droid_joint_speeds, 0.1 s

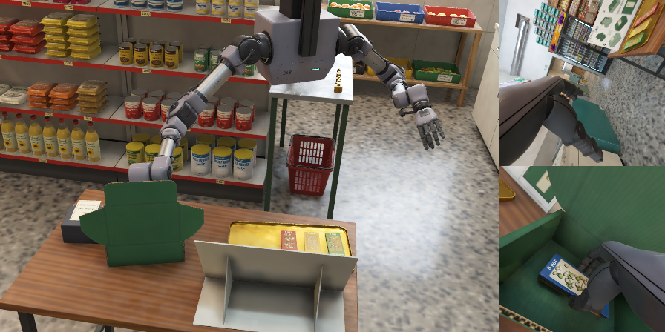R joints 12 52 59 60 -46 -15, 458 -710 30, 0 0 -100, 97 -24 0, 49, tips 15 14 124, 23 78 125, 5 78 126, -13 77 121, -33 72 109. L joints -19 54 133 26 -35 -5, 480 345 223, 61 14 -78, -65 66 -38, 96, tips 15 12 123, 26 -105 124, 5 -106 125, -16 -106 122, -40 -102 103. Torso joints 451. Base. Camera 1805 -947 1137, -79 34 -52, 37 93 4

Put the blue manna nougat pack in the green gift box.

[-0.03, 0.02, 0.04, 0.01, -0.01, 0.03, 0.49, 0.000, 0.000, 0.000, 0.000, 0.000, 0.000, 0.000, 0.000, 0.000, 0.000, 0.000, 0.000, -0.004, 0.016, 0.000, -0.01, 0.01, 0.00, -0.01, 0.01, 0.02, 0.00, 0.000, 0.000, 0.000, 0.000, 0.000, 0.000, 0.000, 0.000, 0.000, 0.000, 0.000, 0.000, 0.000, 0.000, 0.000, 0.000, 0.000, 0.000, 0.00]
